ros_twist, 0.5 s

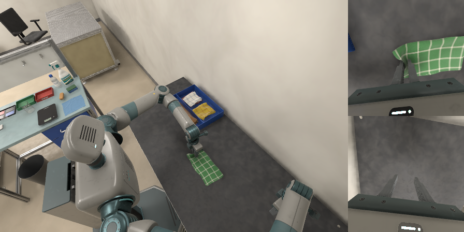R 725 -358 139, 0 0 -100, -98 -18 0, 59. L 507 124 14, 1 -5 -100, 17 -98 5, 13. Base. Camera 308 -421 1150, 12 63 -77, 93 -35 -13

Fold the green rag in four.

right_twist: {linear: {x: 0.000, y: 0.001, z: 0.000}, angular: {x: 0.00, y: 0.00, z: 0.00}}
right_gripper: {position: 0.059}
left_twist: {linear: {x: 0.001, y: -0.012, z: -0.002}, angular: {x: -0.03, y: 0.00, z: 0.00}}
left_gripper: {position: 0.007}
cmd_vel: {linear: {x: 0.000, y: 0.000}, angular: {z: 0.000}}
